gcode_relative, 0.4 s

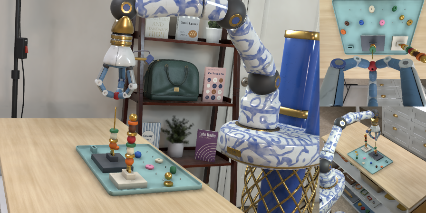R 626 -93 206, 0 -1 -100, 74 67 -1, 16, tips 0 -17 132, 13 8 132, -14 9 132. Camera 1315 866 406, -66 -73 -18, -75 65 9

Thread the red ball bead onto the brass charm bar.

G91 G1 X0.0 Y0.0 Z-17.3 A0.0 B0.0 C0.0 S1.0
